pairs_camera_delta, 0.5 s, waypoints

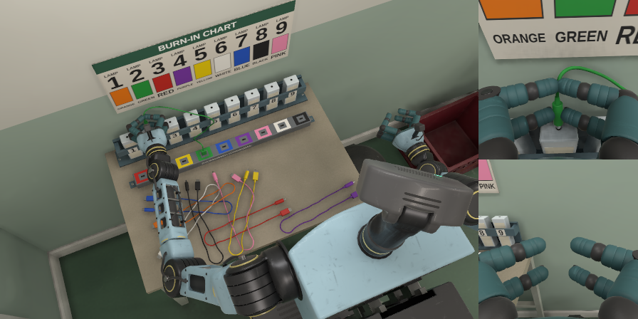R 459 -141 1319, -37 -80 46, 93 -35 14, 23, tips 19 -20 109, 19 20 109, -19 19 109, -19 -19 109. L -292 -130 1335, -36 -76 54, 93 -32 17, 0, tips 19 6 109, 19 -7 108, -19 -11 108, -19 10 107. Base. Camera 2125, -1 -41 -91

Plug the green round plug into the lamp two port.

R: position x=+0 y=+0 z=+0 thumb thumb_x=+0 thumb_y=-1 thumb_z=+0 index index_x=+0 index_y=+0 index_z=+0 middle middle_x=+0 middle_y=+0 middle_z=+0 ring ring_x=+0 ring_y=-1 ring_z=+0 | L: position x=+3 y=+7 z=-3 rotation rx=+8.7 ry=-3.5 rz=+1.3 thumb thumb_x=+0 thumb_y=-4 thumb_z=-4 index index_x=+0 index_y=+7 index_z=-6 middle middle_x=+0 middle_y=+7 middle_z=-4 ring ring_x=+0 ring_y=-7 ring_z=-4
